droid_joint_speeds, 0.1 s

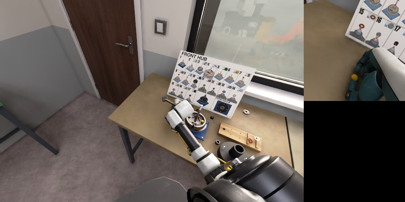R joints 2 21 98 -2 -60 64, 487 -394 0, 29 18 -94, 64 -77 5, 11, tips 18 29 107, 17 66 108, 6 43 74, -10 40 66, -21 39 60. Torso joints 400. Base. Head -27 46. Camera 67 -41 653, 61 -31 -73, -45 -89 0

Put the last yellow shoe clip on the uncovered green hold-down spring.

[0.00, 0.00, 0.00, 0.00, 0.00, 0.00, 0.90, -0.004, 0.026, 0.003, 0.006, -0.025, 0.000, 0.000, 0.000, 0.000, 0.000, 0.000, 0.000, 0.000, 0.000, 0.000, 0.000, 0.000, 0.000, 0.00, 0.00, 0.00]
